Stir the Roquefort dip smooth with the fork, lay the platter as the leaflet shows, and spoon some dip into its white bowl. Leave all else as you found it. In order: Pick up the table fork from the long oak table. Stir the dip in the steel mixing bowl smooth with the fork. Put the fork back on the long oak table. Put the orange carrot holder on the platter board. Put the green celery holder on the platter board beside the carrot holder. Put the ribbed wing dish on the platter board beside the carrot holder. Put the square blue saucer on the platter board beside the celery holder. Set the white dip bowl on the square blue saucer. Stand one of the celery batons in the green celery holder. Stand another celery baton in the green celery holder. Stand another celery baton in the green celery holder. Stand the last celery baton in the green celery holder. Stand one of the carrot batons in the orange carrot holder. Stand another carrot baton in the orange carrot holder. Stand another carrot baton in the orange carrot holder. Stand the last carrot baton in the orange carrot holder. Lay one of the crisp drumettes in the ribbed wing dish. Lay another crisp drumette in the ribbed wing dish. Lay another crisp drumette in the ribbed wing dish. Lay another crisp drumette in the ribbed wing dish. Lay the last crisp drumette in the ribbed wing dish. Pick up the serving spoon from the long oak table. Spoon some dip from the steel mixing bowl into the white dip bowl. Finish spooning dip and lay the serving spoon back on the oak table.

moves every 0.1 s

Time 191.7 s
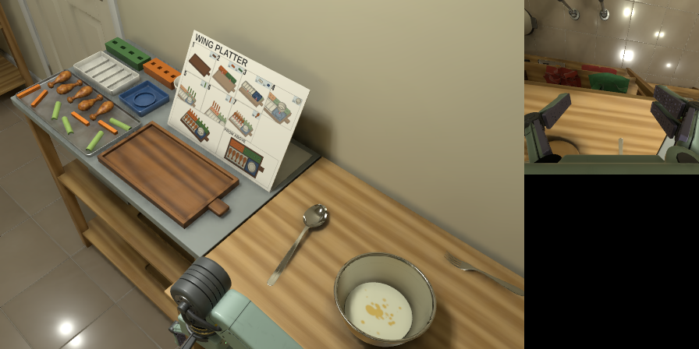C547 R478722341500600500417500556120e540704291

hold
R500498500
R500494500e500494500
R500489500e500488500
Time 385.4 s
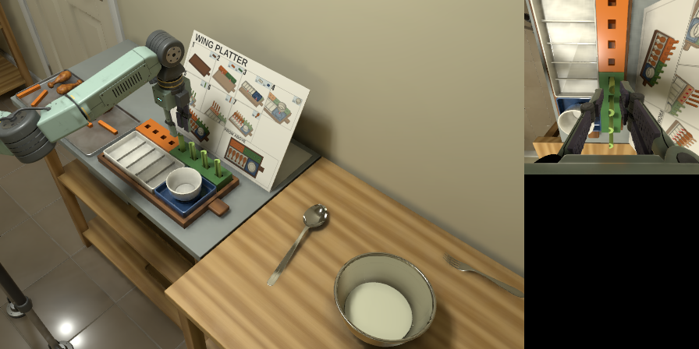C547 R444721498500600500566500575026e373680445

hold
hold
hold
R500505500
R500511501
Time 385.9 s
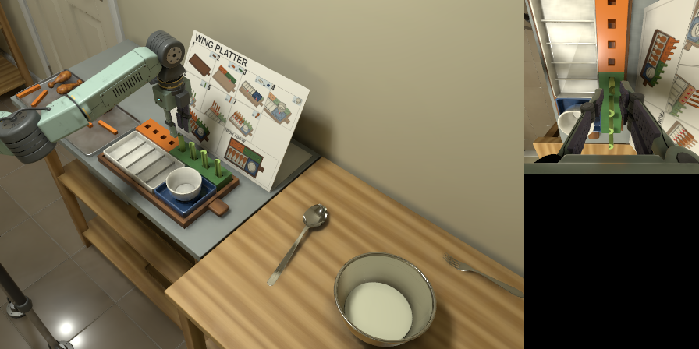C547 R444723498500600500566500575026e374680445

R500517500
R500519500500501500500
R500516500
R500510500
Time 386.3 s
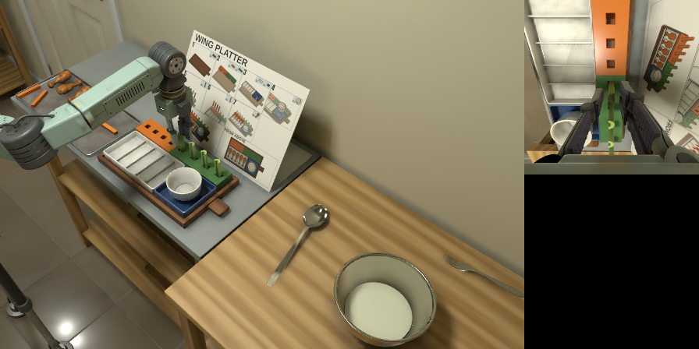C547 R444729499500600500566500575026e374684444

R500504500
R500501500
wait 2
R500500500500500500481
hold
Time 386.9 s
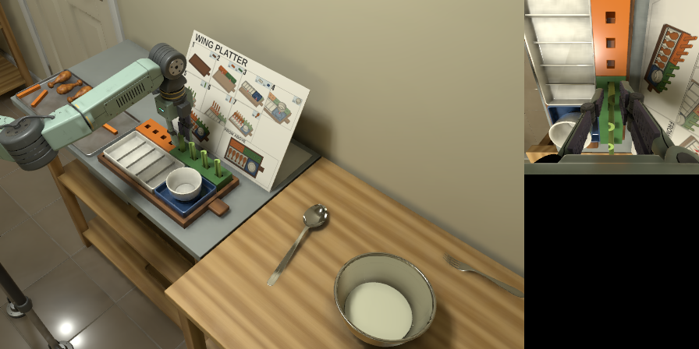C547 R444730499500600500566500575024e374684443

hold
hold
hold
hold
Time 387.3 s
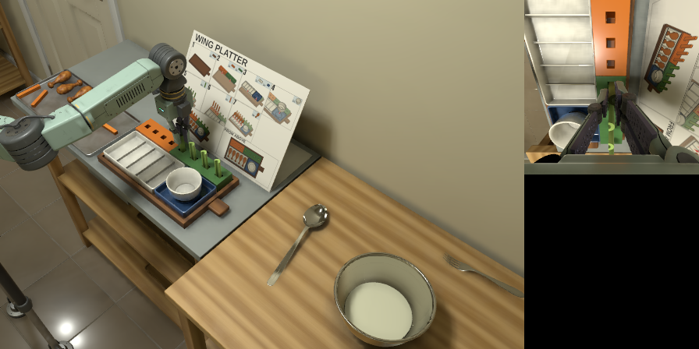C547 R444730499500600500566500575010e374684443

hold
R500500500500500500497
hold
hold
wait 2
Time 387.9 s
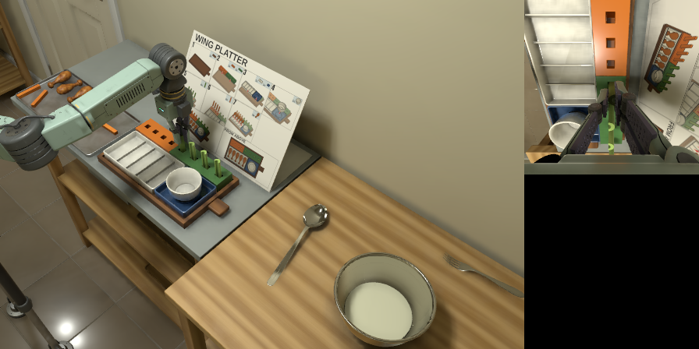C547 R444730499500600500566500575009e374684443

R500489500
R500479500500502500500
R501472502500509500500
R504474504500517500500
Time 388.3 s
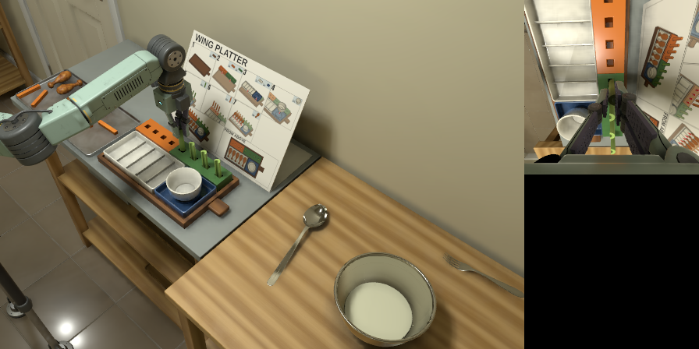C547 R444723499500600500570500571009e374681445

R507483507500529500500
R509494510500538500500
R510499511500543500500
R510499511500545500500
